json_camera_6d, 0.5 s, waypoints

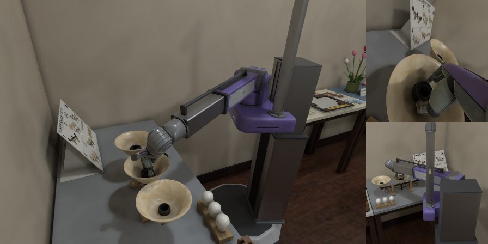R -145 198 906, -1 90 44, -47 -40 79, 25, tips 14 14 122, 15 77 123, 7 32 70, -8 29 64, -17 31 56. Base. Camera 726, 1 -90 -44
{"arm": {"position": [-0.145, 0.198, 0.906], "rotation": [-0.883, 0.197, -0.425, -0.468, -0.398, 0.789], "gripper": 0.025, "thumb": [0.014, 0.014, 0.122], "index": [0.015, 0.077, 0.123], "middle": [0.007, 0.032, 0.070], "ring": [-0.008, 0.029, 0.064], "little": [-0.017, 0.031, 0.056]}, "base": [0.000, 0.000, 0.000]}

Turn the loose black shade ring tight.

{"arm": {"position": [-0.146, 0.198, 0.906], "rotation": [-0.600, 0.352, -0.719, -0.800, -0.275, 0.533], "gripper": 0.029, "thumb": [0.014, 0.012, 0.122], "index": [0.014, 0.080, 0.123], "middle": [0.007, 0.032, 0.070], "ring": [-0.008, 0.029, 0.064], "little": [-0.016, 0.031, 0.057]}, "base": [0.000, 0.000, 0.000]}
